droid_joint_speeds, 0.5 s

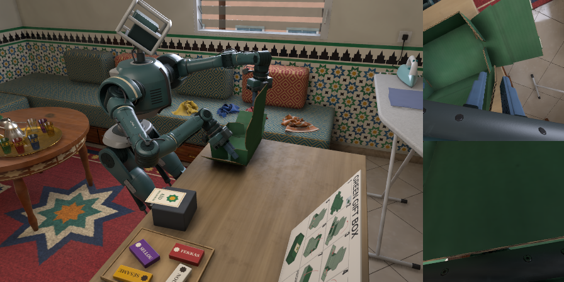R joints 63 36 -74 116 -154 88 -105, 526 -121 41, 71 -4 -71, 5 100 0, 2. L joints 100 23 -84 68 98 -105 11, 542 134 179, -6 0 -100, 59 81 -3, 24. Torso joints 290. Base. Camera 892 -1221 725, -35 81 -47, 92 39 -2

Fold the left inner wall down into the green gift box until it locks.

[0.00, 0.00, 0.00, 0.00, 0.00, 0.00, 0.00, 1.00, 0.00, 0.00, 0.00, 0.00, 0.00, 0.00, 0.02, 0.90, 0.000, 0.000, 0.000, 0.000]
